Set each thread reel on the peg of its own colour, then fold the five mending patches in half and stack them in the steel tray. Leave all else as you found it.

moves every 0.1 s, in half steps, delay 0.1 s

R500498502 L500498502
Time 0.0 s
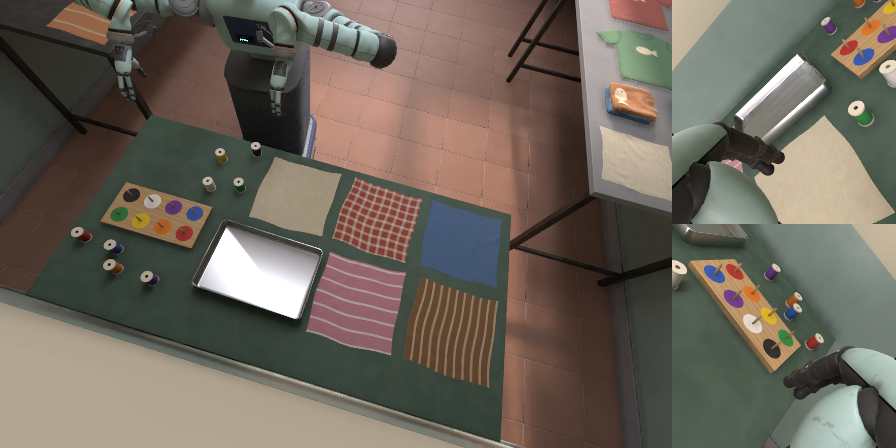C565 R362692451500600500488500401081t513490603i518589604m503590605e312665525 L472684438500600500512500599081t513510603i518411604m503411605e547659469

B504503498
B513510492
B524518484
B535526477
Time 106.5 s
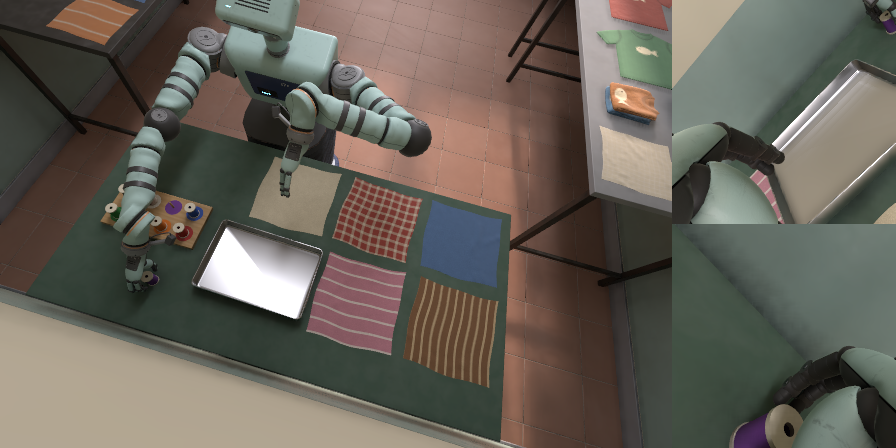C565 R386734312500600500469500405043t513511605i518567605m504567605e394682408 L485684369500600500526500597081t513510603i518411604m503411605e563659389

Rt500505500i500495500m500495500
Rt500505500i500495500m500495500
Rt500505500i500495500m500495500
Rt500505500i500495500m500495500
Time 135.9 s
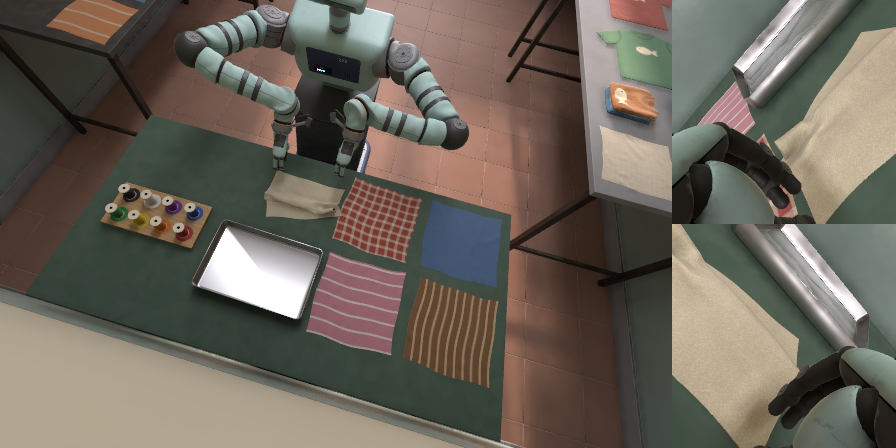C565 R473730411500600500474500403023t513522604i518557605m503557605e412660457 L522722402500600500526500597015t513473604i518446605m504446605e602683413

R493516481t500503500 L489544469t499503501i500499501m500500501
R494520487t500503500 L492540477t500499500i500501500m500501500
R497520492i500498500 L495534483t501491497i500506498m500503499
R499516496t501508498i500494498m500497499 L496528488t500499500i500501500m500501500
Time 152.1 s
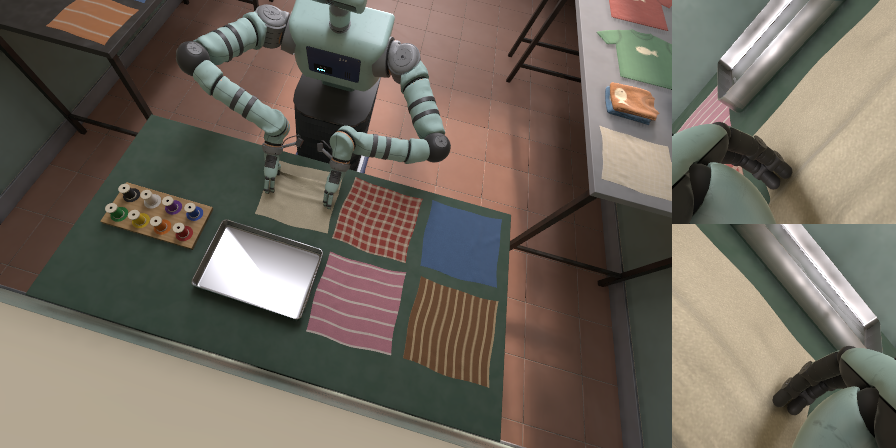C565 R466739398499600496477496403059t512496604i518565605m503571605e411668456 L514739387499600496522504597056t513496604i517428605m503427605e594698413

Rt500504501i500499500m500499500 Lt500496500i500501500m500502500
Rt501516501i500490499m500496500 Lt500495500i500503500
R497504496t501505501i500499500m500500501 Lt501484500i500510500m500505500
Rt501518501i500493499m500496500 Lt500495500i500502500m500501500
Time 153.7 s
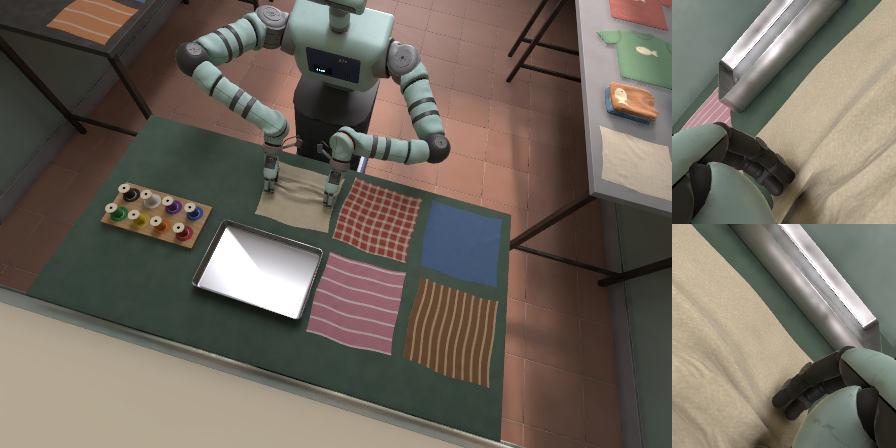C565 R466739397499600496477496403037t513518604i518568606m503566605e411667456 L513739386499600495522505597038t513483604i517434605m503433605e594698413

Rt500484500i500499500 Lt500514500
hold
Lt499511500
Rt500492500
Rt500493500 Lt499508500
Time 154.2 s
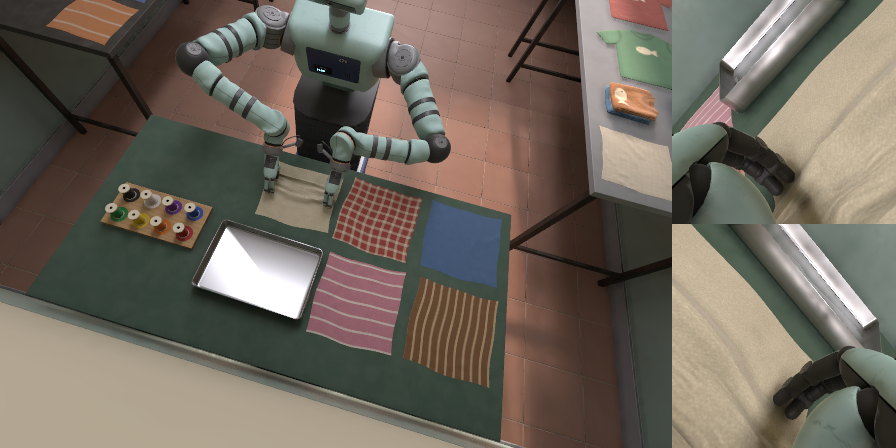C565 R466739397499600496477496403047t513507604i518567606m503567605e411667456 L514738386499600495522505597045t513491605i517433605m503433605e595698413

Rt500494500
Rt500495500 Lt499506500
Rt500496500
Rt500497500 Lt499505500
Rt500498500
R501504504t500498500
R500506502t500499500 L501504504t499504500
Rt500499500
Rt500500501 Lt499504499
R498504502t500504500i500498500m500498500 Lt500499500i500501501m500502500
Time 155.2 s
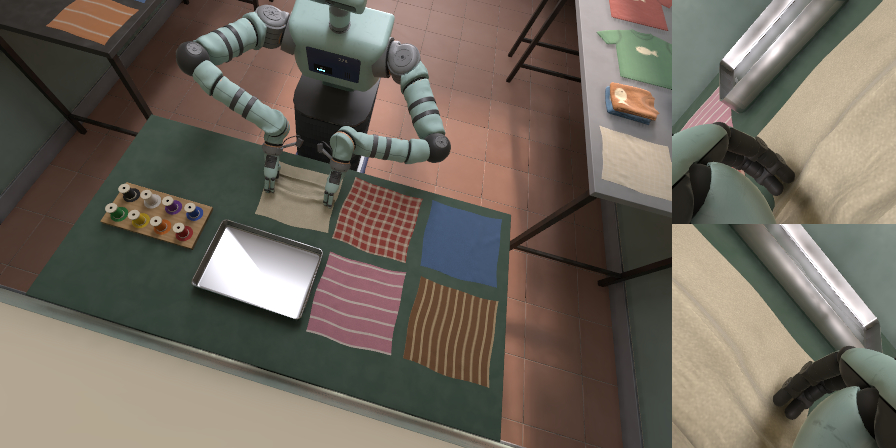C565 R466739398499600496477496403046t512509604i518567606m503567605e411667456 L514738386499600495522505597044t513490605i517433605m503433605e595698413

Rt501508500i500495500 L500506502t500495499i500504500
Rt501500500i500499500m500499500 Lt500499500i500501500
Rt500503500i500498500m500499500 L500504500t500495500i500503500m500502500
Rt501517498i500490498m500494499 Lt501489499i500506499m500504499
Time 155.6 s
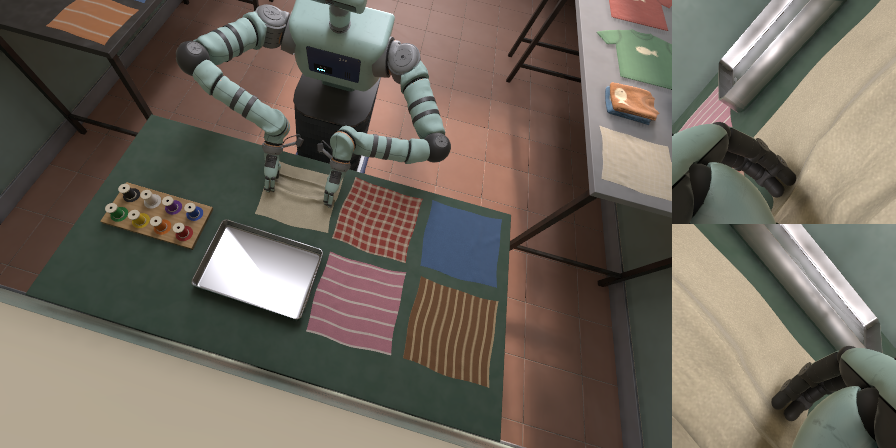C565 R466739398499600496477496403042t513510605i518565606m504565605e411667456 L514739387499600495522505597041t513488604i517436605m503435605e595698413

Rt500503500i500501500m500500501 Lt501484498i500509499m500505499
Rt501511499i500495499m500497500 L500504500t502478496i500512498m500507499
Rt500501500i500501500m500501500 Lt502479496i500510498m500507499
Rt501510499i500494499m500497499 Lt501487497m500506499
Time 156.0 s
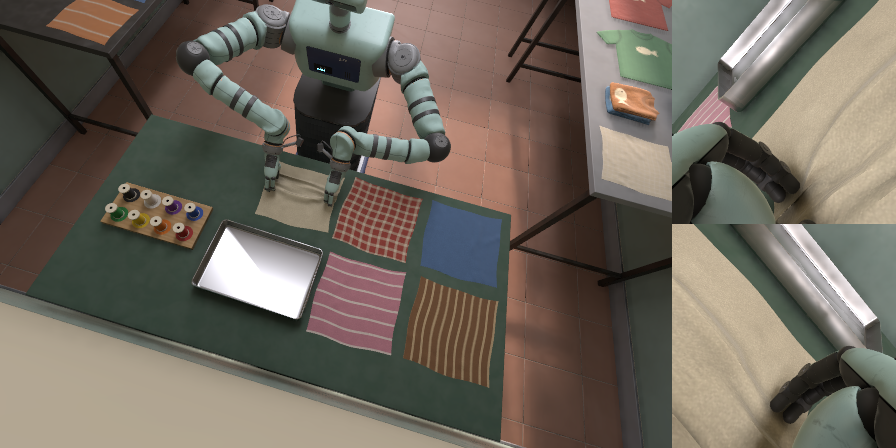C565 R466739398499600497478497403037t512512604i518560605m504562605e411668456 L514739387499600495522505597018t514474602i517447604m503442604e595698413

Rt500501500i500502501m500499500 Lt500498500i500502500m500504500
Rt501515498i500495499m500496499 L498500502t499504502i500499501
R498502500t503529493i500486496m500492498 L498502502t499506502
Rt504537489i499481493m500490497 Lt499505502
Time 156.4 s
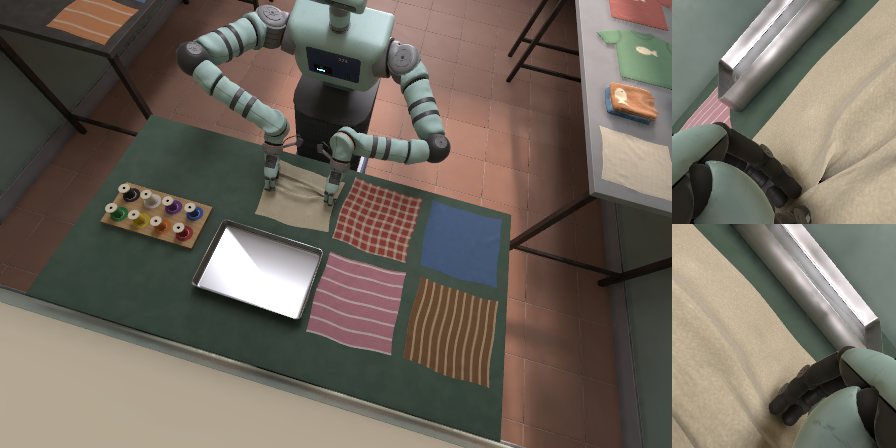C565 R466739398499600497477497403032t512513604i518556604m504559604e411667456 L514739386499600494522506597009t514469602i517450604m503446604e594698413

Rt503526491i499486495m500491498 Lt499506502i500498501m500501501
R500500500t500506499i500495500m500494500
R500500502t500499501i500498501m500499501 Lt499506502i500498501
R500502502t499497502i500499501m500500502
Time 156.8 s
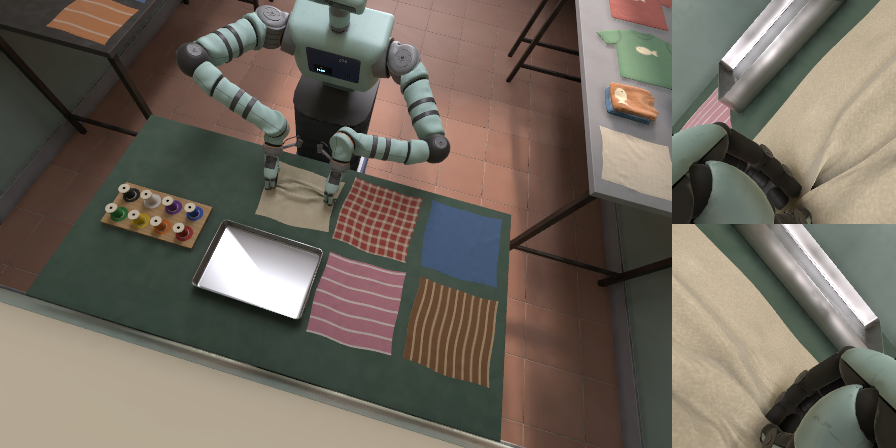C565 R466740398499600496477496403000t514535600i517547603m504549603e411668456 L513739386499600494522506597010t513470602i517448604m503447605e594698413

R500504502t499496502i500499501
Rt499495502i501501501
R500506502
Rt500495502m500501501 Lt499506502
R500504502t499492502i500505501m500504501 Lt499508502i500497501m500498501
Rt499488503i500511502m500508502 Lt499510502i500494501m500495501
Rt499487503i500513502m500510502 Lt499511502i500493501m500494501
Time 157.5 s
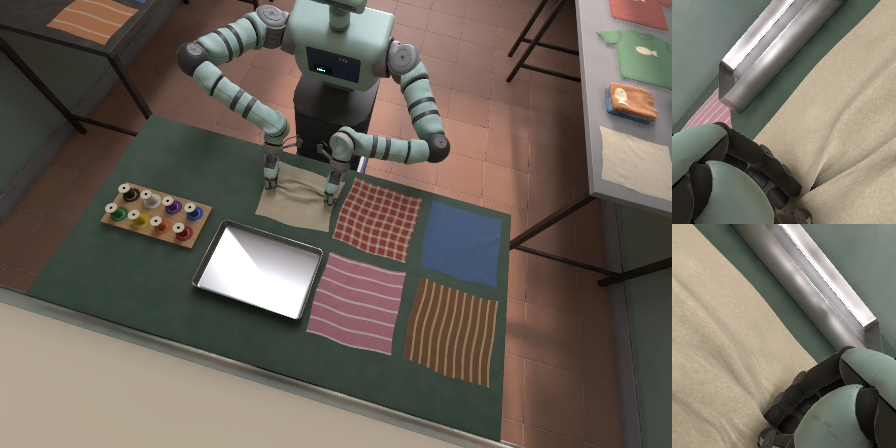C565 R466739398499600496477495403002t513533602i518546603m504549604e411668456 L513739386499600494522506597010t513470603i517448605m503447605e594698413

Rt499485503i500512502m500510502 Lt499512502m500494500
Rt500484502i500510501m500509501 Lt499513502i501495500m500495500
Rt500483502i500509501m500508501 Lt499514502i501496500m500496500
Rt500482503 Lt500515502i501496500m500499500
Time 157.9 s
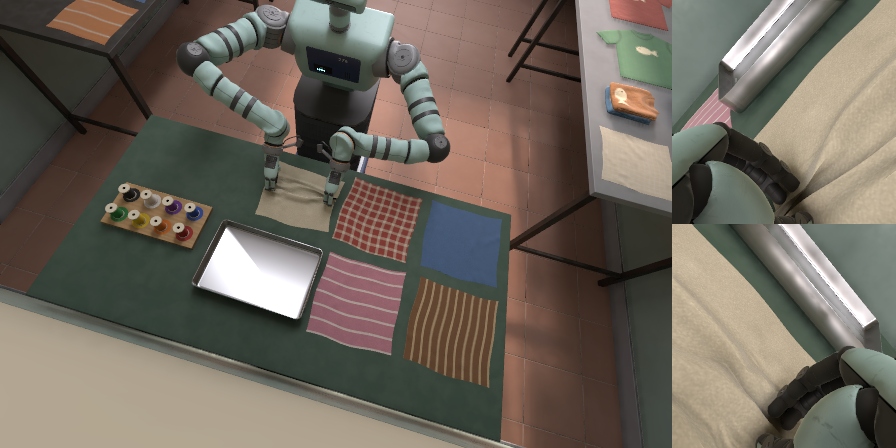C565 R466739398499600495478495403016t513529602i517557605m504557605e411668456 L513739386499600494522506597018t513472603i517442605m503441605e594698413

R499504504t500487503 L503502504t500507502i500499500
Rt500502500i500495499m500497499 Lt500497500i499506499m500503499
R501504506t501514496i500485497m500492498 Lt501488497i499513497m500506498
Rt502524490i500479494m500488497 Lt502481493i499517495m500508498
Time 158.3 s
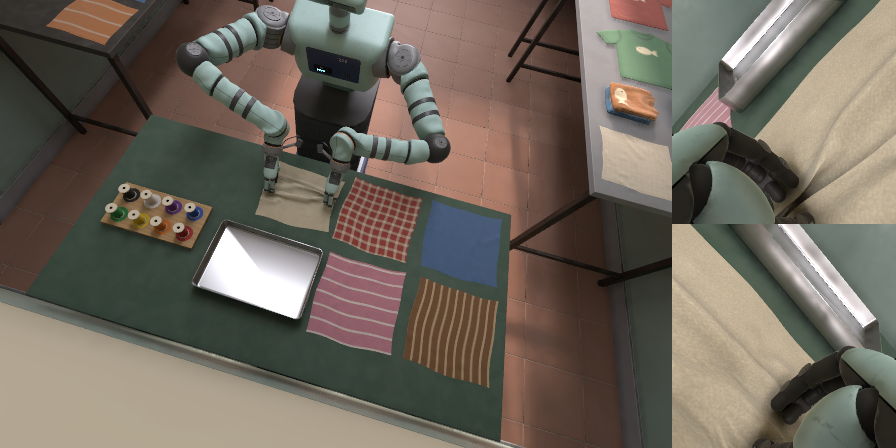C565 R466739397499600496478496403023t513526603i517562605m504561605e411668456 L514739386499600495522505597019t514472603i518441605m503440605e595698413

Rt504529485i499479492m500488496 L500502500t503476488i499517493m501509497
Rt503519490i499486494 Lt502483492i500512496
R500502502t502512495i500489497m500497500 L500502502t501488495i500509497m500504499
Rt502506498i501493498m500500501 Lt500493498i500506499m500501501
